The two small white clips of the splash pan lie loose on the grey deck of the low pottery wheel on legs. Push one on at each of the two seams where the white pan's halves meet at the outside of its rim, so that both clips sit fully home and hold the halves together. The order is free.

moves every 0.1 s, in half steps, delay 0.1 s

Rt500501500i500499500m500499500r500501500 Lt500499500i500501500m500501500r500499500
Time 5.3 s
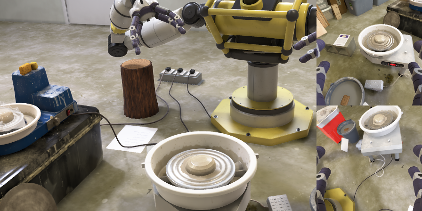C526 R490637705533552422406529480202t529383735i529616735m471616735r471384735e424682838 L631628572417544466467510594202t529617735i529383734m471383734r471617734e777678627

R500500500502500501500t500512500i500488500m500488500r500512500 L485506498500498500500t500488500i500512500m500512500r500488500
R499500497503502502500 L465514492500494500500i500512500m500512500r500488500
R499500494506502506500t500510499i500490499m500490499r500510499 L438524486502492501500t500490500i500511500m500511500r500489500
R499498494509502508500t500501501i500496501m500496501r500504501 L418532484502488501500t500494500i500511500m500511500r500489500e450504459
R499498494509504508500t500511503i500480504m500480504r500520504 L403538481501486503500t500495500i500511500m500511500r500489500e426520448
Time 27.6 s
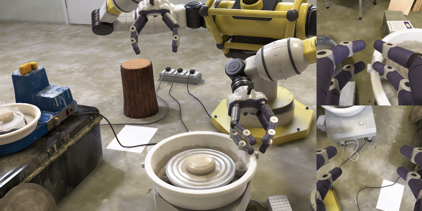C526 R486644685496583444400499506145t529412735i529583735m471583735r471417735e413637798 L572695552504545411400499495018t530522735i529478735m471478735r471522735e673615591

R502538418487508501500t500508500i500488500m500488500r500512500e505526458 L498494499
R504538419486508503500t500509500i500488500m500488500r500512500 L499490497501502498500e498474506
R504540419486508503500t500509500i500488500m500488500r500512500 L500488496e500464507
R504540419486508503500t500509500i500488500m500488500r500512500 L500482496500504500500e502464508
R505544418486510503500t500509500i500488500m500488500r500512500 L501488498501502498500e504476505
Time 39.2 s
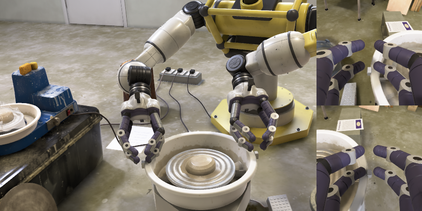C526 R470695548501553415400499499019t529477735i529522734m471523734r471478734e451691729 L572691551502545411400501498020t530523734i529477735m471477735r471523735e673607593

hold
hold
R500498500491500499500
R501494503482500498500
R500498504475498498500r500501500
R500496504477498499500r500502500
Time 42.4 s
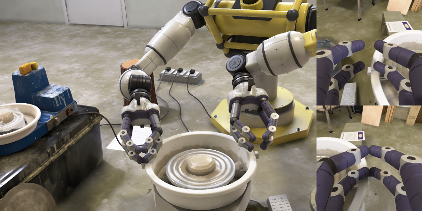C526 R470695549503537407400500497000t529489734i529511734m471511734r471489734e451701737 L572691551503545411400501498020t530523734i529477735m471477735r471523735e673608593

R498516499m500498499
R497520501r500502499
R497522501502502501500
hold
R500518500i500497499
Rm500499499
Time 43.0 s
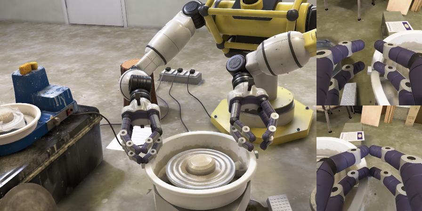C526 R470695549502537407400500498000t529489734i529511735m471511733r471489734e452701737 L572691551502545411400501498020t530523734i529477735m471477735r471523735e673608593

R500514500
hold
R498510499
R497508501
R497504501
R497496501e493492500
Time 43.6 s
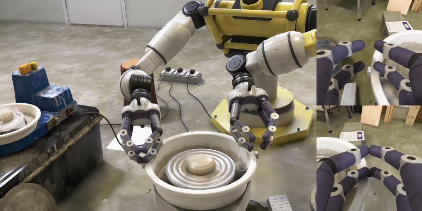C526 R470694549502538407400500498000t529489734i529511735m471512733r471489734e452701737 L572691551503545411400501498020t530523734i529477735m471477735r471523735e673608593

R500486500e492488497
R499470502m500498500e492484497
R500458507t500501499i500498499m500499500r500502499e492480497
R497444519t500492500i500507500m500508501r500492500e483476504
R494438532t500478501i500525501m500525502r500474502e476476511
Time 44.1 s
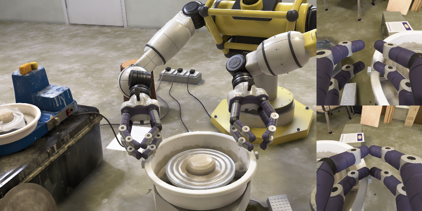C526 R470689549502538407400500498000t529489734i529511735m471512734r471489734e450698736 L572691551502545411400501498020t530523734i529477735m471477735r471523735e673607593

R490434541t500469500i500536500m500536501r500463501e471478520
R490436546t500472500i500530500m500529500r500470500e472478522
R490448541e474480522
R493458533i500506500m500505500r500495500e479482518
R494468525m500501500r500499500e484486514
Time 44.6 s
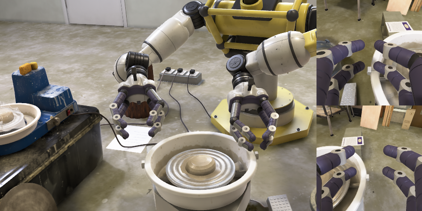C526 R468673560501538407400500499069t529453735i529547735m471548735r471452734e444693741 L572691551502545411400501498020t530523734i529477735m471477735r471523735e673607593

R497478517e489490510
R499490509m500499500
R499498502t500501500r500501500
Ri500499500
hold
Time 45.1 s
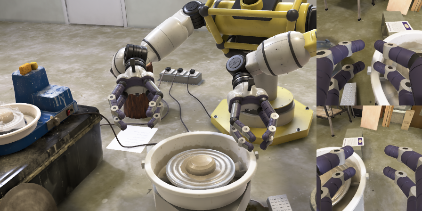C526 R467668563501538408400500498071t529452735i529549735m471549735r471451735e441691743 L572691551503545411400501498020t530523734i529477735m471477735r471523735e673607593

R500502500 L500502500497500501500
L498512499490500501500
L498522499483500501500
L497520501486500500500
L499506502
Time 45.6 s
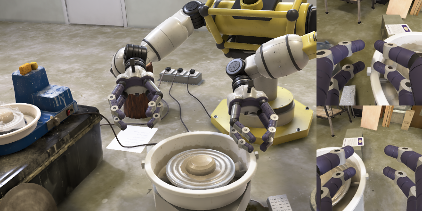C526 R467668563501538408400500498070t529452735i529548735m471548735r471452735e441691743 L571693550502540408400500497020t530523734i529477735m471477735r471523735e671609593

hold
Lt500495500i500506500m500505500r500494500
hold
Lt500495500i500506500m500506500r500494500
Lt500495500i500506500m500506500r500494500
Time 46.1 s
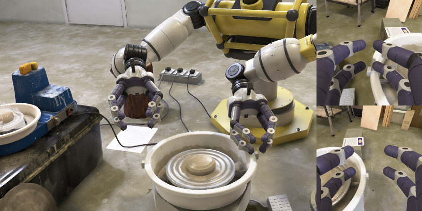C526 R467668563502538408400500498070t529452735i529548735m471548735r471452735e441691743 L571694551502537407400500497013t530519734i529481735m471480735r471520735e669610593

Lt500495500i500506500m500506500r500494500
Lt500495500i500506499m500506499r500494499
Lt500495500i500505499m500506499r500494499
Lt500499500i500501500m500501500r500498500
Lt500493497i500511496m500511496r500489496
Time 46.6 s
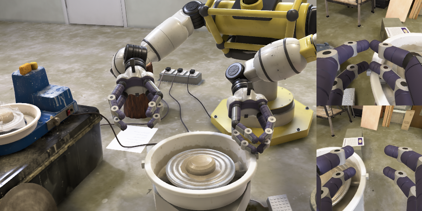C526 R468668563502538408400500498070t529452735i529548735m471548735r471452735e441691743 L571693551502537407400500497000t530512735i529488735m471488735r471511735e669610593

L500504500t500497499i500506498m500505498r500494498
L500506500t500494497i500509496m500509496r500491496
L500508500t500498499i500504498m500504498r500495498
L500506500r500496498
L500506500
L500508500t500498499i500504499m500504499
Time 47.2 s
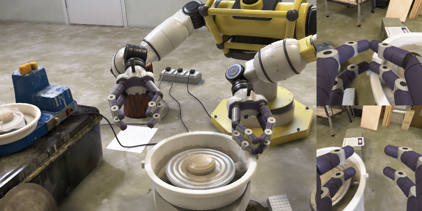C526 R467668563502538408400500498070t529452735i529548735m471548735r471452735e441691743 L571694551502537407400500497000t530512734i529490734m471489734r471510735e669611593

L500510500m500503499
L502510501r500497499
L502512501t500498499
L503514499
hold
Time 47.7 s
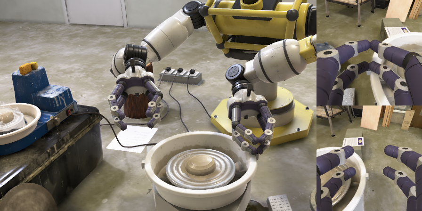C526 R467668563502538408400500498070t529452735i529548735m471548735r471452735e441691743 L571695551502537407400499497000t530512734i529490735m471489734r471511734e669611593

Li500503499
L500512500m500503499
Lt500498499
L500514500m500502499
L500518500r500498499
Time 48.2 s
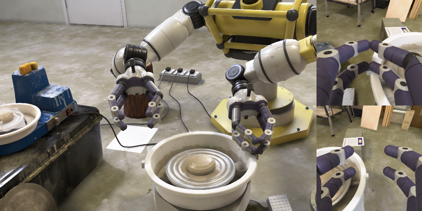C526 R467668563502538408400500498070t529452735i529548735m471548735r471452735e441691743 L571695551502537407400499497000t530512734i529490735m471488734r471511734e669611593

L502520501502502497500
L502518501i500503498r500498499
L500516500
L500514500
L500512500
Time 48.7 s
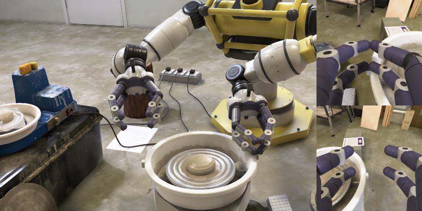C526 R467668563502538408400500498070t529452735i529548735m471548735r471452735e441691743 L571695550502537407400500498000t530512734i529490734m471488734r471510734e669611593

L502510501i500503499
L502508501
L500506500r500498499
L499500502
L501494503
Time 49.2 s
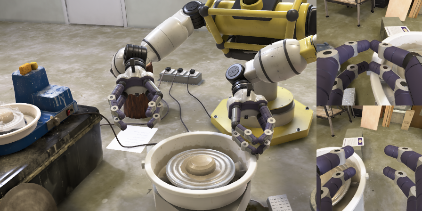C526 R467668563502538408400500498070t529452735i529548735m471548735r471452735e441691743 L571694551502538407400501498000t530512734i529490734m471488734r471511734e669611593

L502484501
L501470503
L498458506t500499499i500502499m500502499r500498499
L500446519t500508500i500492500m500492500r500508500e506462509
L504436531t500523501i500474501m500475501r500526501e497436519
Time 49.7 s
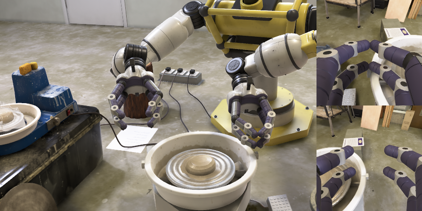C526 R467667563502538407400500498070t529452735i529548735m471548735r471452735e441691742 L571687552502538407400501498000t530513734i529490734m471488734r471511734e671608593

L507432542t500534501i500464501m500465501r500536501e492418528
Re499496502 L506436546t500527500i500470500m500471500r500530500e494432525
L507446542r500516500e495454518
L506462535e493458519
L503468525500498500500m500499500e488454523
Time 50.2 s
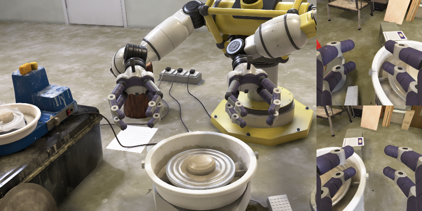C526 R467668563502538408400500498070t529452735i529548735m471548735r471452735e441690743 L573672562501538408400501499071t530549735i529452734m471452734r471548734e671592598

L500476519e485456524
L502490508t500499500
Li500501500m500501500r500499500
hold
hold
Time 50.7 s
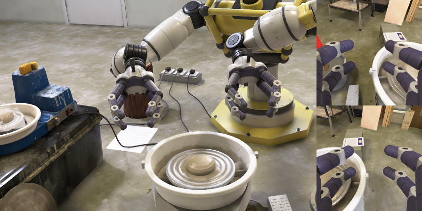C526 R467668563502538408400500498070t529452735i529548735m471548735r471452735e441690743 L573667566502538408400500498071t530548735i529452734m471452734r471548735e670584602

hold
hold
hold
hold
hold
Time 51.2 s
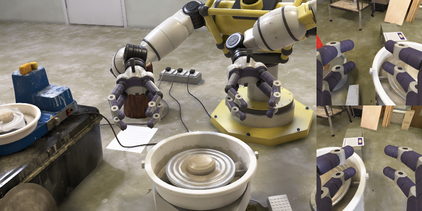C526 R467668563502538408400500498070t529452735i529548735m471548735r471452735e441690743 L573667566502538407400500498070t530548735i529452734m471452734r471548735e670584602

hold
hold
hold
hold
hold
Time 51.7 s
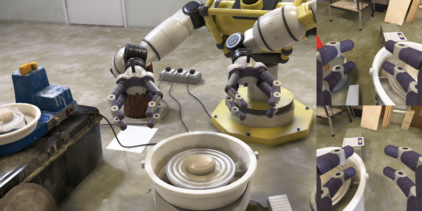C526 R467668563502538408400500498070t529452735i529548735m471548735r471452735e441690743 L573667566502538407400500498070t530548735i529452734m471452734r471548735e670584602

hold
hold
hold
hold
hold
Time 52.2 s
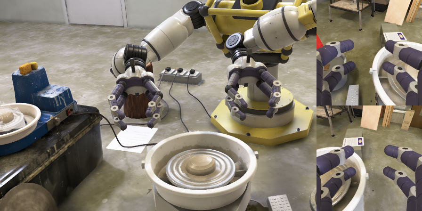C526 R467668563502538408400500498070t529452735i529548735m471548735r471452735e441690743 L573667566502538407400500498070t530548735i529452734m471452734r471548735e670584602

done
